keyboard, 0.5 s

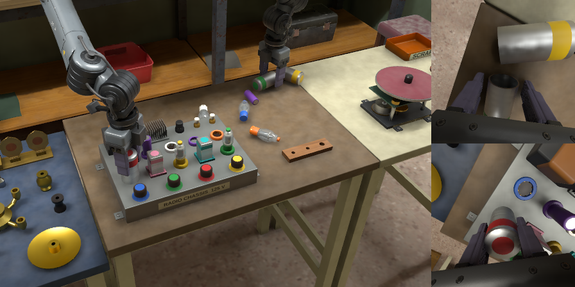R -194 779 858, 0 100 0, 35 0 94, 44. L 197 856 1369, 0 100 0, 64 0 -77, 61. Base. Camera 880, 1 64 77, 100 -2 0

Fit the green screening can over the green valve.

R> r1 x10 L> x40
